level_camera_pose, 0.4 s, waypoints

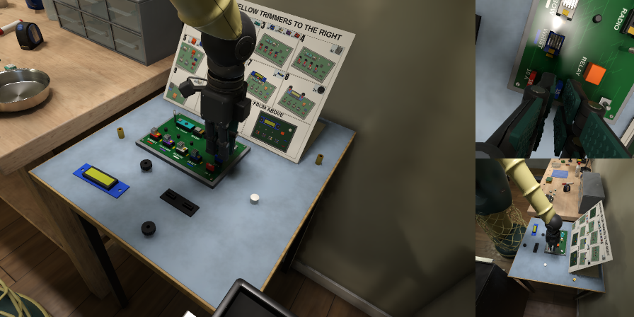R 0 427 471, -1 100 0, 49 1 87, 11. Base. Camera 494, 6 70 72, 100 -9 0
R500607368499600500549501587011 B500500500

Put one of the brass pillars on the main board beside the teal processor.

R477606376499600499492501600026
